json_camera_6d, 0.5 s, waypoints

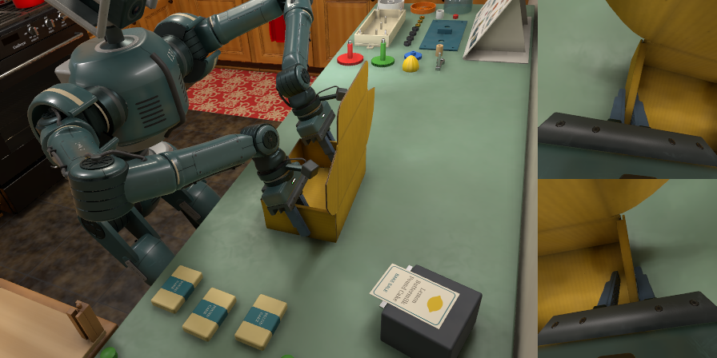R 77 95 935, 46 80 38, -36 56 -75, 27. L 159 -57 1088, 50 78 38, -38 60 -71, 9. Base. Camera 675, -12 -79 -61
{"right": {"position": [0.077, 0.095, 0.935], "rotation": [0.810, -0.208, -0.548, -0.361, 0.560, -0.746], "gripper": 0.027}, "left": {"position": [0.159, -0.057, 1.088], "rotation": [0.773, -0.210, -0.598, -0.384, 0.596, -0.706], "gripper": 0.009}, "base": [0.000, 0.000, 0.000]}

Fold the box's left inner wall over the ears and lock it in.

{"right": {"position": [0.079, 0.103, 0.940], "rotation": [0.796, -0.228, -0.560, -0.364, 0.559, -0.745], "gripper": 0.027}, "left": {"position": [0.163, -0.058, 1.095], "rotation": [0.760, -0.169, -0.628, -0.350, 0.708, -0.613], "gripper": 0.024}, "base": [0.000, 0.000, 0.000]}
